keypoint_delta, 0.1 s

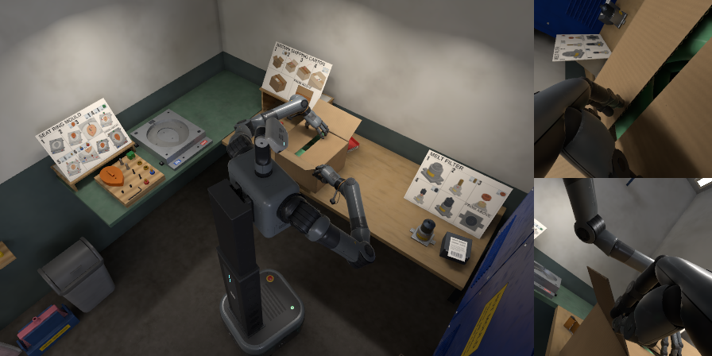R 219 1433 1266, -48 65 60, -42 -76 49, 0, tips 15 41 123, 24 51 125, 6 51 125, -13 52 121. L 250 1477 1637, 21 94 26, -76 -1 65, 96, tips 18 10 122, 29 -106 123, 6 -107 125, -18 -107 121. Base. Camera 1694, -1 75 66, 100 2 0

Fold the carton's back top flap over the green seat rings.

R468507467495491506496489505t499501499i500498499m500500499r500500500 L500503502499500498500499498t501497501i500499500m500500500r500500500 B500500500
